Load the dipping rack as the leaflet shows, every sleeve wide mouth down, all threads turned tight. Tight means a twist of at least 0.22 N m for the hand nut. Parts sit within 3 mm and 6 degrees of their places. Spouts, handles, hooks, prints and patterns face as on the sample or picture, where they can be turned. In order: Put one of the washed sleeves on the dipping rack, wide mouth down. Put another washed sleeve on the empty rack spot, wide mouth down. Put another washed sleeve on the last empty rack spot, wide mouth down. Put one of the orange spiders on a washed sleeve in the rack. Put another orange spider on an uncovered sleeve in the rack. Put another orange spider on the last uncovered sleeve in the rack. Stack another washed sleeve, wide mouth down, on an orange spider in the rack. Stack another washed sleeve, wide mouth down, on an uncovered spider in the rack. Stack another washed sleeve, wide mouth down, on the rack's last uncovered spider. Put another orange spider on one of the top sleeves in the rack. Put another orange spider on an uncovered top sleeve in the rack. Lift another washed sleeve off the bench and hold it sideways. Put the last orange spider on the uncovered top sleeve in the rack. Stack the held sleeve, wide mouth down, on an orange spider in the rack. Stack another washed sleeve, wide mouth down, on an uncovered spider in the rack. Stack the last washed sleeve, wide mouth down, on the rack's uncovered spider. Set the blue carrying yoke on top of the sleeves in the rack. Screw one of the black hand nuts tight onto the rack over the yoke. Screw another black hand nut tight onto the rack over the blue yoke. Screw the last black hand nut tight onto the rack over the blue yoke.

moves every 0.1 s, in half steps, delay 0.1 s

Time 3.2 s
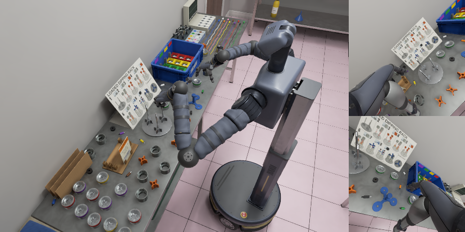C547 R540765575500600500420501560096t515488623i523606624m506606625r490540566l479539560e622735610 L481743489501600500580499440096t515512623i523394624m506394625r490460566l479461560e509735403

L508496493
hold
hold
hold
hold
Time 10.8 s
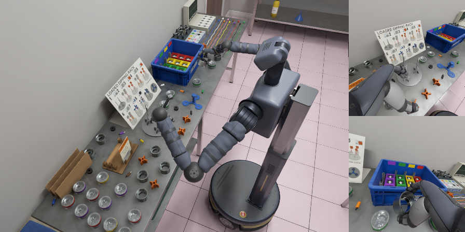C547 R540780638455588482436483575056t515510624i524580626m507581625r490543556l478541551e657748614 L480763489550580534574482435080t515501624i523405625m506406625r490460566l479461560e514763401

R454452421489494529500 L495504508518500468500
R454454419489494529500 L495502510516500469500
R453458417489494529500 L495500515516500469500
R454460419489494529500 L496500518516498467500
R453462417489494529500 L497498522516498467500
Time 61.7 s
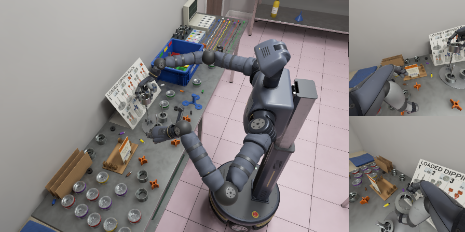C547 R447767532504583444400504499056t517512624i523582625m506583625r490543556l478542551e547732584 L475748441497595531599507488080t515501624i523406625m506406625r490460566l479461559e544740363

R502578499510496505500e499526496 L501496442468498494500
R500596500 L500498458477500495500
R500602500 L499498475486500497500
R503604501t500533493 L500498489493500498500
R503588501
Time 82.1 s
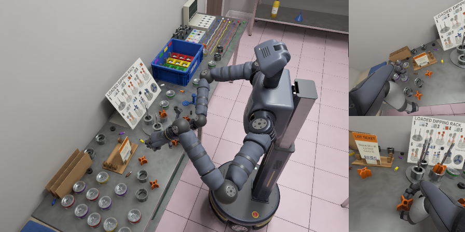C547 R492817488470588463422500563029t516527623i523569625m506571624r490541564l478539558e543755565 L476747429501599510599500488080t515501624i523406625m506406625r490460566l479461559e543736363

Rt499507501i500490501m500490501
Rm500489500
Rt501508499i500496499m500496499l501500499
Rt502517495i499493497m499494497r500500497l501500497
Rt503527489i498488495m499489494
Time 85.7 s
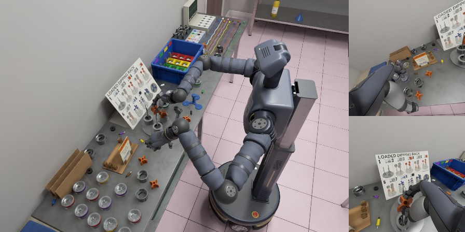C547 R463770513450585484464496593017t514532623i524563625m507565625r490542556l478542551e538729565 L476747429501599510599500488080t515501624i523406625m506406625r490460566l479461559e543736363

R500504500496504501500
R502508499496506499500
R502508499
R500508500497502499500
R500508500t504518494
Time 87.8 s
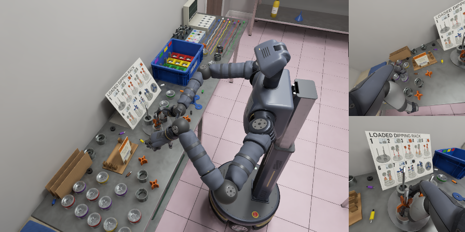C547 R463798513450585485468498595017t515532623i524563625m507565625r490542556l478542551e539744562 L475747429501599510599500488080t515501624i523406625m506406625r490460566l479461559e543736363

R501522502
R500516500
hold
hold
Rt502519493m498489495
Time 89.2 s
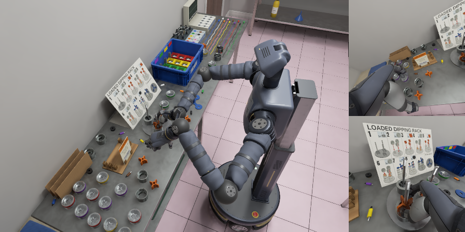C547 R463804513450585485468498595027t515527624i524568625m507570625r490542556l478542551e539747561 L476747429501599510599500488080t515501624i523406625m506406625r490460566l479461559e543736363

Rr500500505l500499504
Rr500499504l500499503
Rt500499501r500500504
Rm499500500r500500502l500500502
Rr500500502l500500502
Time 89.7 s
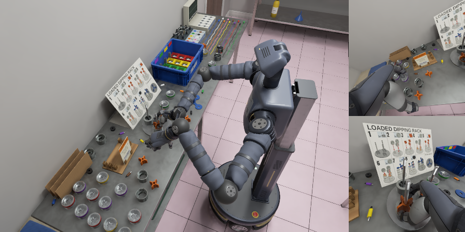C547 R463804513450585485468498595040t515520624i524574625m507575625r490541563l478539556e539747561 L476747429501599510599500488080t515501624i523406625m506406625r490460566l479461559e543736363

hold
R503494501l501500502
R508476504r500499501
R517456507500498500500l501500502
R537450514495492493500r500499501l500500501e509468548
R558456526490486489500e523470575
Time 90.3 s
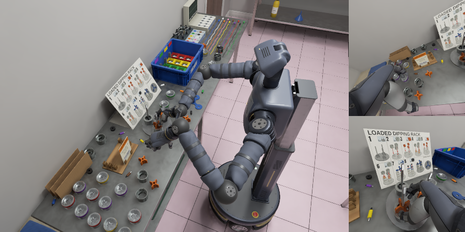C547 R466798514451585484467499594040t515520625i524574625m506575625r490540565l479539559e539745563 L475747429501599510599500488080t515501624i523406625m506406625r490460566l479461559e543736363

R579474535490486489500e532480582
R591492540495490491500
R594504543497494492500
R592510543498496494500t500496500i500504500m500504500
R593516545501498497500e548506561
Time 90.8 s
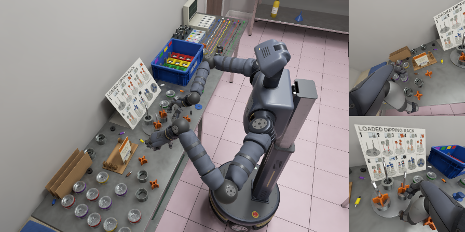C547 R488793523459588474459508591040t515520625i524574625m506575625r490540566l479539560e548741584 L476747429501599510599500488080t515501624i523406625m506406625r490460566l479461559e543736363

R591520546504500499500e544504552
R584530544507506502500e538514540
R572540540508510505500e530524523
R544544522508508505500
R517540507505504502500
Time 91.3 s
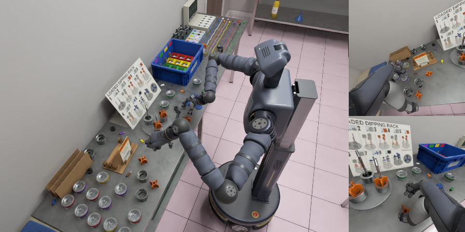C547 R511802535456588481463501593047t515516625i524578625m506579625r490540566l479539560e560746596 L476747429501599510599500488080t515501624i523406625m506406625r490460566l479461559e543736363

R503526501503502501500
hold
hold
hold
R499516496501502497500
R496534495t500504500i500496500m500496500
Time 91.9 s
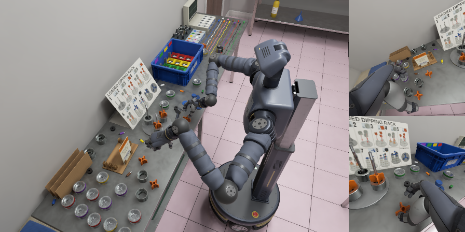C547 R511805535455588482463500593047t515516625i524578625m506579625r490540566l479539560e560748595 L476747429501600510599500488080t515501624i523406625m506406625r490460566l479461559e543736363

R499544496m500495500
R500540500t500505499i500499500m500499499
R500534500t501512498i500496500m500496499r500500498l500500498
R500524500t500503500i500499500m500498500r499500500l501500500
R502514499t500506499i500496500m500495500r500500499l500500499
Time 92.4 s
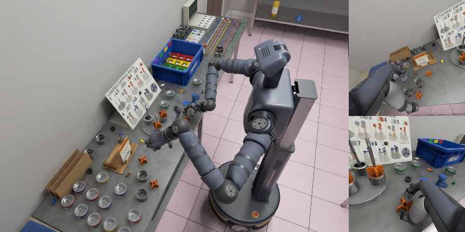C547 R510816535456588483464500593033t515525624i524573625m506574624r490540565l479539559e560754593 L476747429501600510599500488080t515501624i523406625m506406625r490460566l479461559e543736363

Rt499494501i500501500m500500501r500500501l500500501
Ri500501500
Rt500501500i500496500m500497500r500500501
Rt500511500i500489500m500488500
Ri500489500
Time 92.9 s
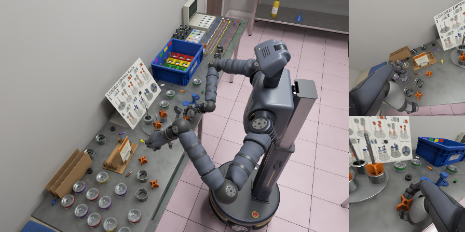C547 R511817535456588483464500593035t515522624i524572625m506572625r490540566l478539559e560754593 L476747429501599510599500488080t515501624i523406625m506406625r490460566l479461559e543736363

Rt500504499i500499499m500498499
Rt502514495i499495498m500496497r500501498l501500498
Rt503525490i498490496m500490494r500500497
Rt503527489i498486496m499487494r500500497l501500497
Rt502522492i499487496r500500497
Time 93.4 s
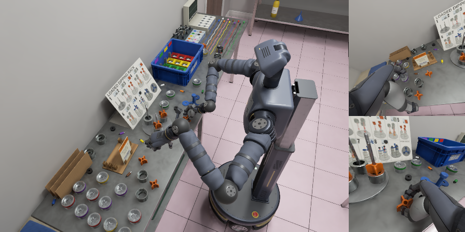C547 R511817535456588483464500593018t515532623i523565625m507565625r490540564l479539558e560754593 L476747429501599510599500488080t515501624i523406625m506406625r490460566l479461559e543736363

Rt501515495i499490497m499490496r500500497l501500497
Rt502516495r500500497
Rr500500497l500500498
R500496500r500501497l500500498
R500472500
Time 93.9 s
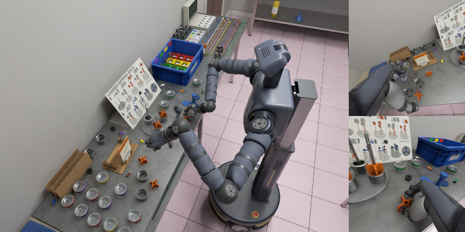C547 R511817535456588483464500593017t515532623i523564625m506564624r490540559l479539554e560754593 L476747429501599510599500488080t515501624i523406625m506406625r490460566l479461559e543736363

R498444501i500491498m499491497r500501498l500501498
R495430504496488495500
R491428510493476488500e519440542
R480422516491470486500r499501499l500501499e529428551
R470418522489466487500e540428552
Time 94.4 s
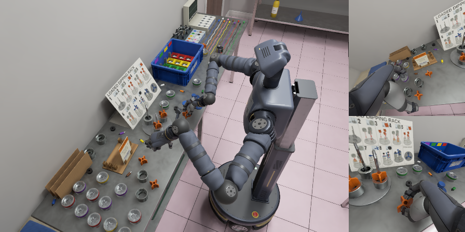C547 R510803535461589477456504590017t515532623i523564625m506564625r490541557l479540552e562746598 L476747429501599510599500488080t515501624i523406625m506406625r490460566l479461559e543736363

R460412525490464489500e545432548
R453408528489464493500t502519494i499491497m500490496r500502499l500501500e543438538
R447408530490464497500t502517494i499492497
R441408532491464499500t502519494i499491497
R437412531492462503500t502517494i499492497
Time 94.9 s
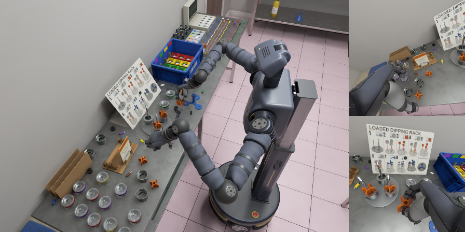C547 R499780541479589459431516571017t514532623i523564625m507564625r490543556l478542551e573729609 L476747429501599510599500488080t515501624i523406625m506406625r490460566l479461559e543736363

R434420530492462507500
R435430527495462510500
R436438523496464512500t503518494i500491498
R438444518498464513500t503517495i500492498e483486489
R442452517499464515500 Le500498500
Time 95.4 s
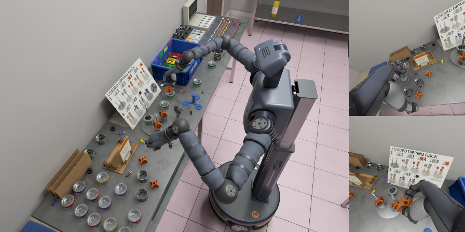C547 R482759548490585449410515542017t515532623i523564625m507564625r490543556l478542551e575723611 L476747429501600510599500488080t515501624i523406625m506406625r490460566l479461559e543736363

R447460513502466518500
R455468510502470518500t502517494
R466478506504476516500t503520493i499490497m498489495
R478484504504482511500t502517494i499492497m498490496
R490492502
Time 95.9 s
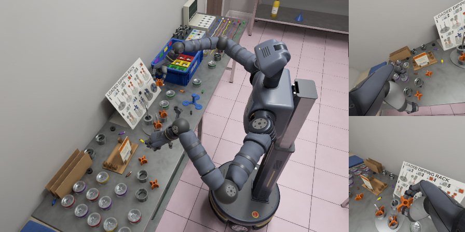C547 R468748552493585448401500512017t515532624i523564625m507564625r490543556l478542551e568723606 L476747429501600510599500488080t515501624i523406625m506406625r490460566l479461559e543736363

R498498501501498504500
R500500500
hold
B501500501
B507500511
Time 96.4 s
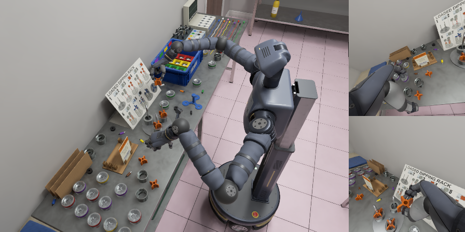C547 R467748552492585448401497510017t515532624i523564625m506564625r490543556l478542551e568723606 L476747429501600510599500488080t515501624i523406625m506406625r490460566l479461559e543736363

B517500528
R494502496499500498500 L497502497 B525501543
L492506495 B528501547
B523501538
B512500519
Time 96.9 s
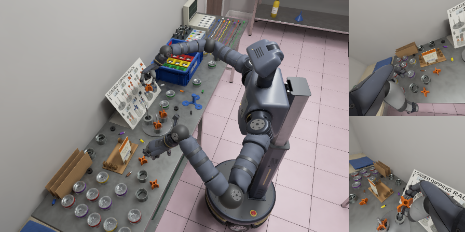C547 R451748536499585447400498499017t515532624i523564625m506564625r490543556l478542551e545723601 L473747415500600510600500499080t515501624i523406625m506406625r490460566l479461559e547736357

hold
R517490511 L514490510
hold
hold
R492506495
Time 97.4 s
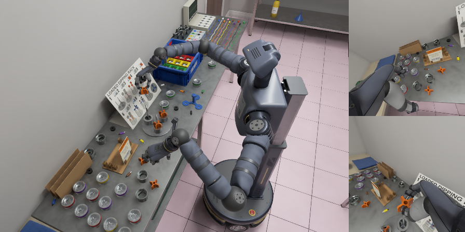C547 R448747532500585447400497496017t515532624i523564625m506564625r490543556l478542551e539723600 L473746411499600510600500502080t515501624i523406625m506406625r490460566l479461559e548736355

hold
hold
hold
hold
R501512504499492496500
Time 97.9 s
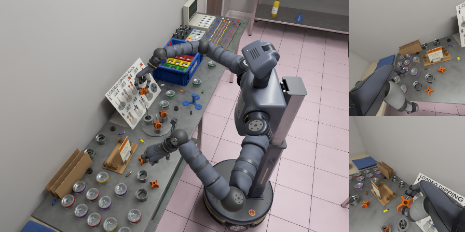C547 R447747531500585447400498496017t515532624i523564625m506564625r490543556l478542551e539723600 L472747411500600510600500502080t515501624i523406625m506406625r490460566l479461559e548736355

R503526508495484493500
R505542509494476494500
R505556509494470496500
R498566501496468499500
R493572492496470506500
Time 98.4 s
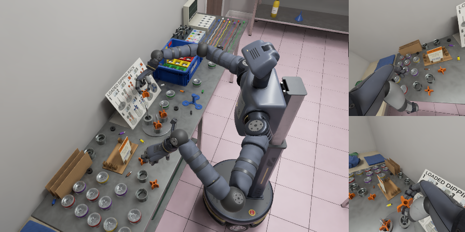C547 R448756533513583446402501479017t515532624i523564625m506564625r490543556l478542551e537729598 L472747411500600510600500502080t515501624i523406625m506406625r490460566l479461559e548736355

R494562489498478507500t502518493m499489495
R496546495500488506500t502521492i500490497m499488494
R499522498t502519493m500489495
Rt502516495i500492498m500490496
hold
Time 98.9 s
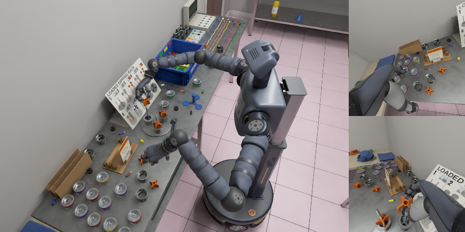C547 R447770532518583447407497463017t514532623i523564625m506564625r490543556l478542551e535738594 L472747411500600510600500502080t515501624i523406625m506406625r490460566l479461559e548736355

hold
R500500500
R500502500499502498500
R498506501
R498508501497502499500
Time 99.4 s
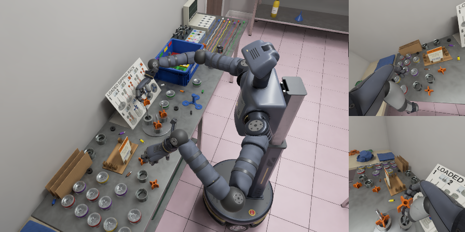C547 R447770532518582447407497464017t514532623i523564625m507564625r490543556l478542551e535738594 L472747411500599510600500502080t515501624i523406625m506406625r490460566l479461559e548736355

R498508501
R498508501500502500500
R500508500
R502510499e501498502
R500510500
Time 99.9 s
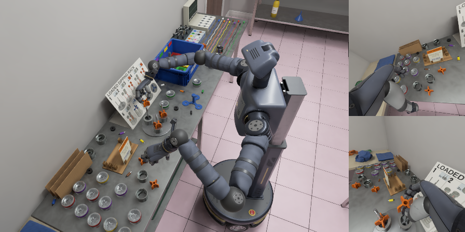C547 R447773532518582446406497465017t514532623i523564625m507564625r490543556l478542551e535740594 L472747411500600510600500502080t515501624i523406625m506406625r490460566l479461559e548736355

hold
hold
hold
R502522499
R502546499
R500560500
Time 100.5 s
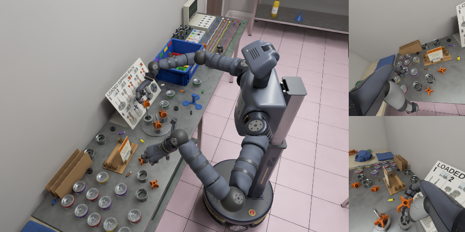C547 R447775532518582446406497465017t514532623i523564625m507564625r490543556l478542551e535740594 L472747411500599510600500502080t515501624i523406625m506406625r490460566l479461559e548736355

R498562501
R500564500
R502562499t503517494m499490495
R502562499e503524490
R500558500499500503500e500522489
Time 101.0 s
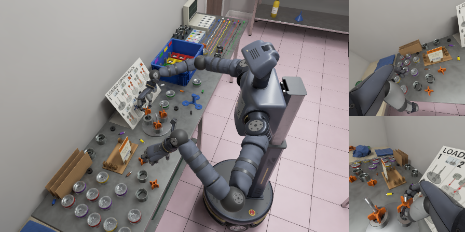C547 R447792532518582446406497465017t514532623i523564625m507564625r490543556l478542551e536749592 L472747411500599510600500502080t515501624i523406625m506406625r490460566l479461559e548736355

R500544500
R500530500
R500520500
R500516500
R500508500
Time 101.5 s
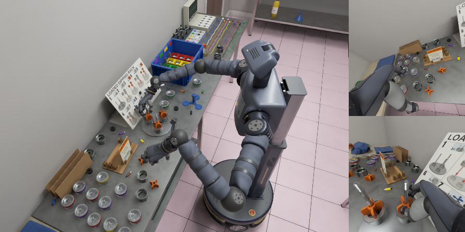C547 R447803532517582445406496465017t515532623i523564625m507564625r490543556l478542551e536754589 L472747411500600510600500502080t515501624i523406625m506406625r490460566l479461559e548736355

hold
Rt503520493i500491497m499489495
Rt503523492i499489497m499487495
Rt502518494i499491498m499490496
Rt501506498i500497499m499496498
Rt500499500i500501500m500501500
Rt500498500i500502500m500502500
Rt500497500i500503500m500503500
Rt500496500i500504500m500504500
